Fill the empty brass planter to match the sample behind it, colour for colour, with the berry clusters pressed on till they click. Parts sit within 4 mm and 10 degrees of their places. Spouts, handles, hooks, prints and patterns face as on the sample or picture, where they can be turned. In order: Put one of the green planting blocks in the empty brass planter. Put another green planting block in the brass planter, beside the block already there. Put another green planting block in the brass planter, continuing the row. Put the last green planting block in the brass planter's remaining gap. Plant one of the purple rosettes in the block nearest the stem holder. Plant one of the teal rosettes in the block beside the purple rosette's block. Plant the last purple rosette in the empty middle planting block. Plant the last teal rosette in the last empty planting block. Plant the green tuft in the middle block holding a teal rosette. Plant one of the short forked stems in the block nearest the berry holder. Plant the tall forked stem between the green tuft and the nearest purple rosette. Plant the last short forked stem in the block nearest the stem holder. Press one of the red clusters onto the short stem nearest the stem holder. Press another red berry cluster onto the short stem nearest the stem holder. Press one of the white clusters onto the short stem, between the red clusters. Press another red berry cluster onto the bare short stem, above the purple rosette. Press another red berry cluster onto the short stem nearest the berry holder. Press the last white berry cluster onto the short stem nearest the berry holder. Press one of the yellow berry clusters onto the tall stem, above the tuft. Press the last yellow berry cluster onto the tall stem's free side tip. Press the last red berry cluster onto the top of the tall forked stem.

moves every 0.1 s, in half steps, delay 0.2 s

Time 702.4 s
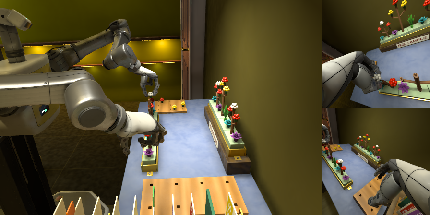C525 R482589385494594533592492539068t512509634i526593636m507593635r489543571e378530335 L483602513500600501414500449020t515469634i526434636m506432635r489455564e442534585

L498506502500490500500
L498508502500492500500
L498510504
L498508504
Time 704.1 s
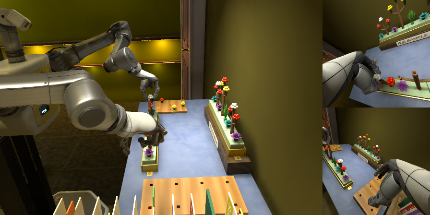C525 R482589384494594533592492539068t512509634i526593636m507593635r489543571e378530335 L482606513498600501414499448021t515469634i526434635m506431635r489455564e443537585

L498498502
Lt500501500i500497500r500501501
Lt500499500i500497500r500501504
L498496502500502498500m500501500r500501505
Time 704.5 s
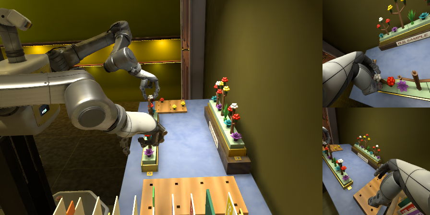C525 R482589385494594533592492539068t512509634i526593636m507593635r489543571e378530335 L482606513498600501414499448026t515472634i526431635m506428635r489455564e443537585

L500486504498504498500r500501504e494490506
L500478504498506498500r500501503
L498482504498506498500
hold
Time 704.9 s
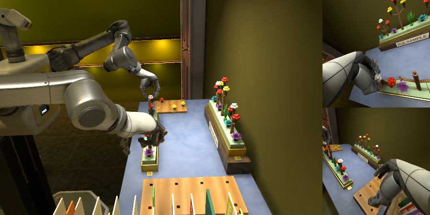C525 R482589385494594533592492539068t512509634i526593636m507593635r489543571e378529335 L483603513499600501413500450026t515471634i526428635m506429635r489457570e442535586

hold
Li500502500m500502500
Lt501496501i500505500m500504500
hold
Lt501496500
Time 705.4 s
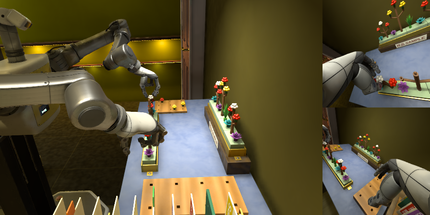C525 R482589385494594533592492539068t512509634i526593636m507593635r489543571e378530335 L483603513500600500412500452026t515471634i526429635m506430635r489457571e441535587

Lt500496499i499503499m500503499
Lt500499500i499500500m500501500
hold
Lm500499500
hold
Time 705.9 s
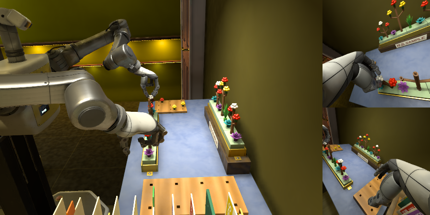C525 R482589385494594533592492539068t512509634i526593636m507593635r489543571e378530335 L483603513500600500412500452016t516466634i525434635m506434635r489457571e441535587

Lt500498500i501502500m500502500
Lt501494500i501505500m500504500
Li500505500m500504500
Lt501495500i500506500m500505500
Lt501494500i500506500m501500500
Lt500499500i500506500m500499500
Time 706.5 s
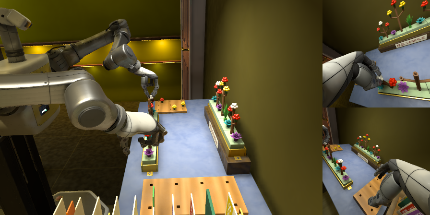C525 R482589385494594533592492539068t512509634i526593636m507593635r489543571e378530335 L483603513500600500412500452009t516462635i526438636m506437635r489457571e441535587

Lt501495498i499502499m500503499
Lt501493497i499502498m500506498r500499498
Lt501493498m500503499r500500497
L498504502500504500500i499503499m500504499r500500497
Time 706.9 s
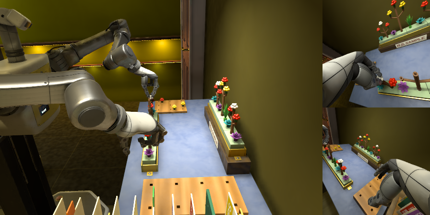C525 R482589385494594533592492539068t512509634i526593636m507593635r489543571e378530335 L483603513500600500412500452005t517461635i526441636m507438635r489456570e441534587

L498510502500508500500r500500497
L498516502
L498524502
L498528504t501493498r500499499
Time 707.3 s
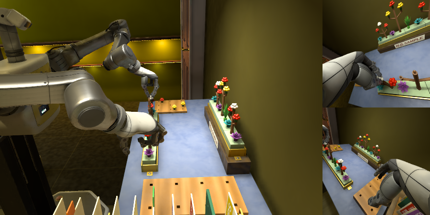C525 R481589384494594533592492539068t512509634i526593636m507593635r489543571e378529335 L483603513501600500411501455005t517461635i526442635m507438635r489456566e441535587

L498532504r500499499
Lt501492498r500499499
Lt501492498
hold
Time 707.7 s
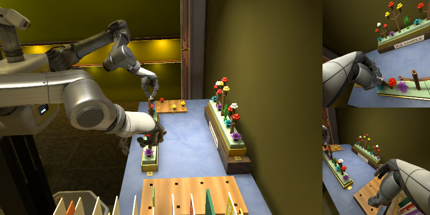C525 R481589384494594533592492539068t512509634i526593636m507593635r489543571e379529336 L483603512502600500411501455005t517461635i526442635m507439635r489455565e441536587

hold
L496520506t501490497i499503499m500504499
L496512506t501490497r500501501
L496504504t501490498
L496496502500496502500t501493498i499503499m500503499
L496496502t500498500i500501500m500501500r500499500
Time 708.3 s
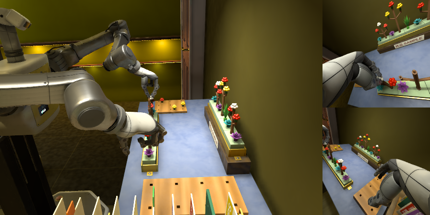C525 R481589384494594533592492539068t512509634i526593636m507593635r489543571e379529336 L483603513501600500411501455005t517461635i526442635m507438635r489455565e441536587

Lt500501500i500499500m500500499r500499499
Lt500501500m500499500
Lt500501500i500499500
Lt500502500i500498500m500499500
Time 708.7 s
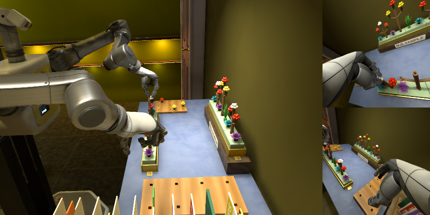C525 R482589384494594533592492539068t512509634i526593636m507593635r489543571e378530335 L483603513500600500412500453006t517461635i526441636m507438636r489455566e441535587

L498498502t499504500i500496500m500497500
Lt499506499i500489500m500492499r500501502
Li500489499m500491499r500501504
Li500491500m500493500r500501504
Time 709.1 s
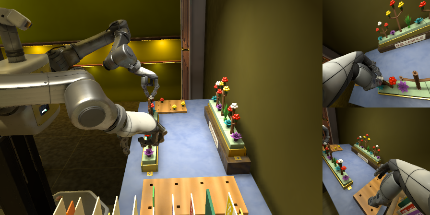C525 R482589385494594533592492539068t512509634i526593636m507593635r489543571e378530335 L483603513500600500412500453010t516464635i526439635m507436635r489455565e441535587

Li500498500m500499500r500501503
Li500502500m500503500r500500502
Li500503500m500503500
Lr500500501
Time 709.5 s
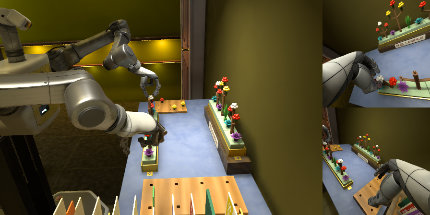C525 R482589385494594533592492539068t512509634i526593636m507593635r489543571e378530335 L483603513500600500412500453025t516468634i526428635m507427635r489456570e441535587

hold
hold
L498494502
L498490502
L500480504
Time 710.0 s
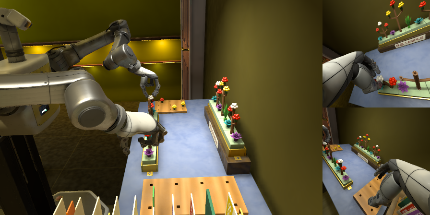C525 R482589385494594533592492539068t512509634i526593636m507593635r489543571e378530335 L483603513500600500412500453022t515468634i526431635m507430635r489457571e441535587

L504474510t499503500i500497500m500497500
L516474526500498500500t499506500i500494500m500494500
L532482546500496500500t499507500i500493500m500494500e480494526
L548500564500496500500e478506534
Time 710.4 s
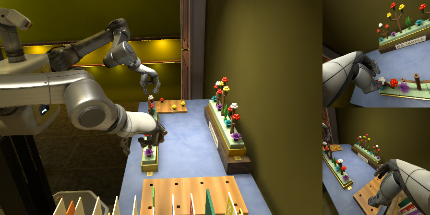C525 R482589384494594533592492539068t512509634i526593636m507593635r489543571e378530335 L483599513500600500412500453023t515469634i526430635m507429635r489457571e440533588

L556516574500496500500
L558532576498494498500
L558542574498494498500
L556550574500494498500
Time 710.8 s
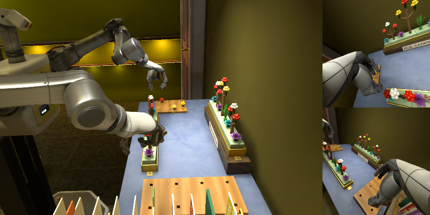C525 R482589385494594533592492539068t512509634i526593636m507593635r489543571e378530335 L493599525499600500413499451036t514475634i526423635m507424635r489457571e435534595

L554554572500494498500
L552556570500494498500e498534516
L554558570500494498500e500532512
L554558570500494498500
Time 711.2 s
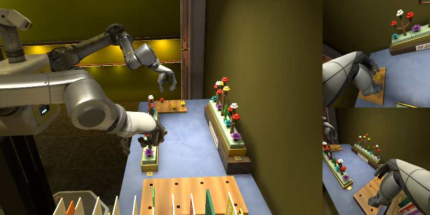C525 R482589385494594533592492539068t512509634i526593636m507593635r489543571e378530335 L505609540499600500415499447037t514476634i526423635m507423635r489457571e433542601

L552560568500496498500
L550560566500496498500
L548556562500494498500
L542546552
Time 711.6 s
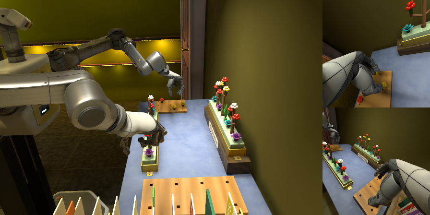C525 R482589385494594533592492539068t512509634i526593636m507593635r489543571e378530335 L518623556499600500417499444037t514476634i526423635m507423635r489457571e433551603

L532536542500496498500
L520524528e508512492
L510514514e508508492
L504504504
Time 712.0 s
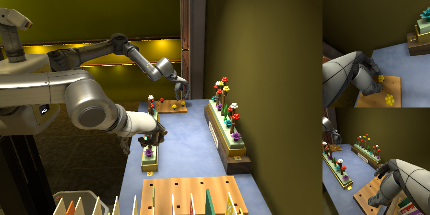C525 R482589385494594533592492539068t512509634i526593636m507593635r489543571e378530335 L526632567499600499419499441037t514476634i526423635m507423635r489457571e435556603

hold
L498502502
hold
hold
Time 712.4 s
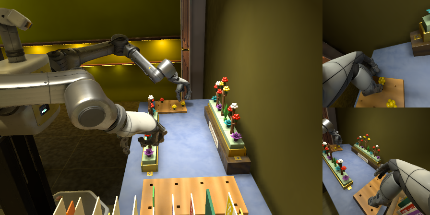C525 R482589385494594533592492539068t512509634i526593636m507593635r489543571e378530335 L527633568500600500419499441037t514476634i526423635m507423635r489457571e435556603

hold
L496498500
hold
L498506500500498498500
L498516500
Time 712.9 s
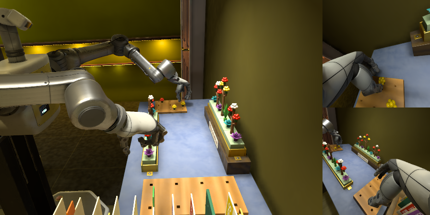C525 R482589385494594533592492539068t512509634i526593636m507593635r489543571e378530335 L527633568500600500419499441037t514476634i526423635m507423635r489457571e435557603

L498526502
L498530502
L498524502
L498516500
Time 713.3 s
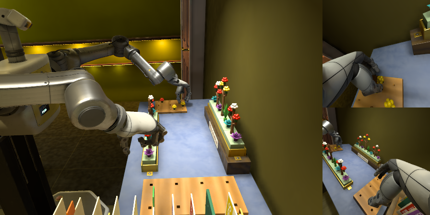C525 R482589385494594533592492539068t512509634i526593636m507593635r489543571e378530335 L527638568500600500420500440037t514476634i526423635m507423635r489457571e436560602

hold
hold
hold
Lt501497500i500503500m500503500
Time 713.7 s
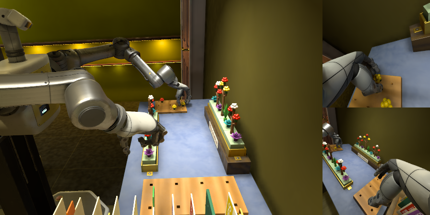C525 R482589385494594533592492539068t512509634i526593636m507593635r489543571e378530335 L527641568500600500420500440037t514476634i526423635m507423635r489457571e436561602

Lt501495500i500504500m500504500
Li500504500m500504500
Lt501496500i500504500m500504500
Lt500497500i500504500m500504500
Lt500497500i500504500m500504500
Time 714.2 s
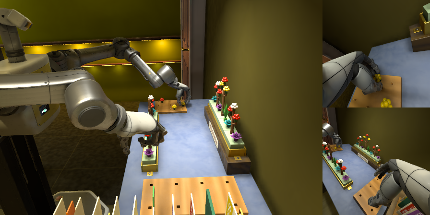C525 R482589385494594533592492539068t512509634i526593636m507593635r489543571e378530335 L527641568500600500420500440027t515471634i526428635m507428635r489457571e436561602

Lt500497500i500504500m500504500
Lt500501500i500504500m500499500
Li500505500
Lt500495499i500501500m500502499
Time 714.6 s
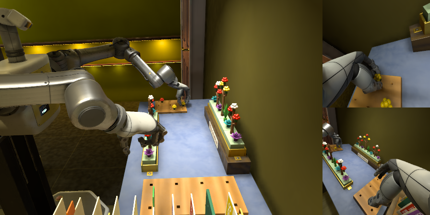C525 R482589385494594533592492539068t512509634i526593636m507593635r489543571e378530335 L527641568500600500420500440022t515470634i526432635m507431635r489457571e436561602

Lt501493499r500500497
Lm500503500
Li499502499r500500497
Lt500496499m500503499r500499497
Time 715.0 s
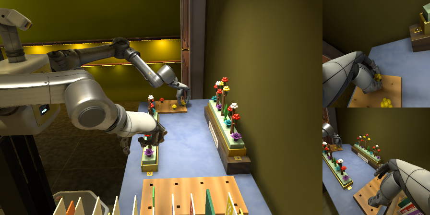C525 R482589385494594533592492539068t512509634i526593636m507593635r489543571e378530335 L527641568500600500420500440021t515468634i526432636m507431635r489456569e436561602

hold
hold
L498496502
L498490502
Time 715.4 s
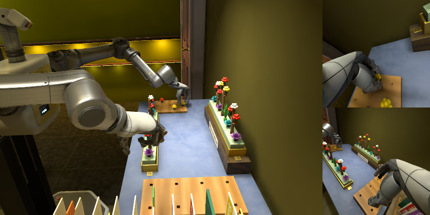C525 R482589385494594533592492539068t512509634i526593636m507593635r489543571e378530335 L527641568500600500420500440021t515469634i526432635m507432635r489455566e436561602

L498482498
L498474490
L498466468502500500500e514480480
L496458446
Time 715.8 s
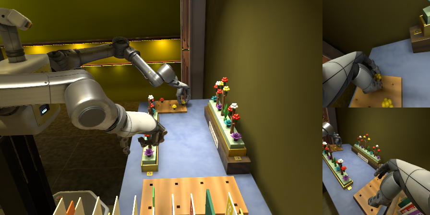C525 R482589385494594533592492539068t512509634i526593636m507593635r489543571e378530335 L527638567500600500420500440021t515469634i526432635m507432635r489455566e436560602

L490450426500502500500
L482444416500504500500
L474442414
L470442414500504500500e522468462
